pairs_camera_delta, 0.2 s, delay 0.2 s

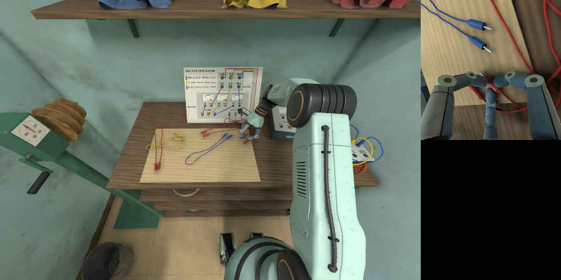R 181 -18 773, -42 75 51, 69 -10 72, 14, tips 0 -15 133, 13 7 133, -13 7 132. Base. Camera 1521, 0 -60 -80

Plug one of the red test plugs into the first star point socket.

position x=+0 y=+2 z=+2 rotation rx=-0.1 ry=-0.6 rz=-0.3 grip=-14 thumb thumb_x=+0 thumb_y=+4 thumb_z=-2 index index_x=-5 index_y=-3 index_z=-4 middle middle_x=+5 middle_y=-3 middle_z=-3 | base forward=+0 left=+0 turn_left=+0.0
